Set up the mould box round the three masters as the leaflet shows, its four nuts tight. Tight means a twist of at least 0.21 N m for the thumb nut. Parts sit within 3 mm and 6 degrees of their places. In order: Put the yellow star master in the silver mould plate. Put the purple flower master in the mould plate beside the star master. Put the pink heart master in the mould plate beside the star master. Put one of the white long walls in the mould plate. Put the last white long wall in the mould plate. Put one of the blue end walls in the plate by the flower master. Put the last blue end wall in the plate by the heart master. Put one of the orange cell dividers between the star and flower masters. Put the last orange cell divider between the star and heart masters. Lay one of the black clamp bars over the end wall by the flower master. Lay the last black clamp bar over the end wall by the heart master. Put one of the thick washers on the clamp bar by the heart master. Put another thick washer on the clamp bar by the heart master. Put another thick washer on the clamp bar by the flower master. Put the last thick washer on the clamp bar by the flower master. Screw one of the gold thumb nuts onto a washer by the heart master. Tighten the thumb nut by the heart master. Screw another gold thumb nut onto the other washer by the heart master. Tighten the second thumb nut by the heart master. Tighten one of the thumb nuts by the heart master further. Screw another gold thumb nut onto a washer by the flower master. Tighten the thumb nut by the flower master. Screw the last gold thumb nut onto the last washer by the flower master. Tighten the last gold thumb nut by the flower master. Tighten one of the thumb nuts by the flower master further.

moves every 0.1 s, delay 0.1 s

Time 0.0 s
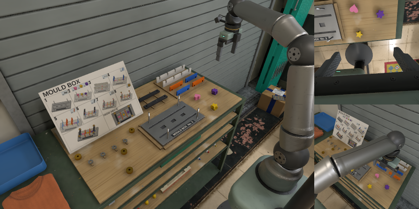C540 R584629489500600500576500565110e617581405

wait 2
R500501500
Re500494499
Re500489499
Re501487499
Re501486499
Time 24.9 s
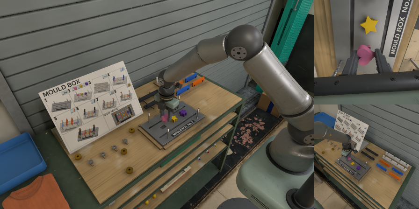C540 R510689439500600500574500433033e561570394

R498509498500505500500
hold
hold
hold
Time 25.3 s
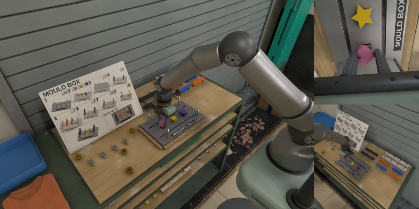C540 R508693437500600500566500425033e558573393

R501504500
R501508499
R500511499
R500510500
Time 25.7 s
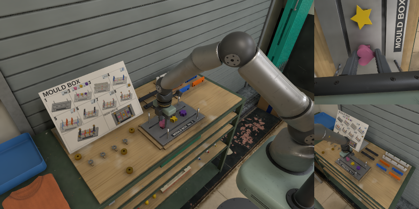C540 R509695437500600500566500425033e557574393

R500507500
R500502500
hold
hold
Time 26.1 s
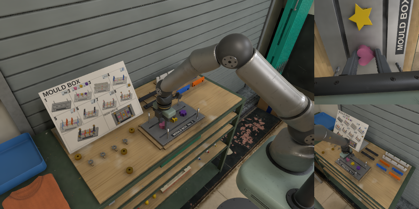C540 R509698437500600500566500425033e556575394

R500501500500500500512
hold
hold
hold
hold
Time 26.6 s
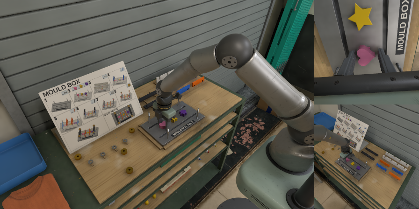C540 R509698437500600500566500425045e556576394

hold
R500490500
R500481502
R503479511
R505481523501500501484
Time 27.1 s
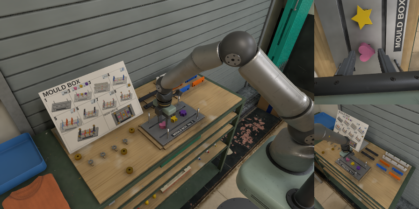C540 R509693438500600500566500425045e558573393

R508483539
R512485552502500501500
R513488560502500502500
R514490561502500503500
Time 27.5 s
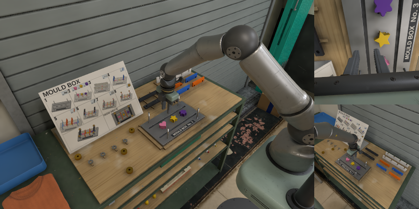C540 R513685457498600502566503425029e562572400

R514492562503500503500
R514493561503500502500
R514494561503500502500
R514496562503500502500
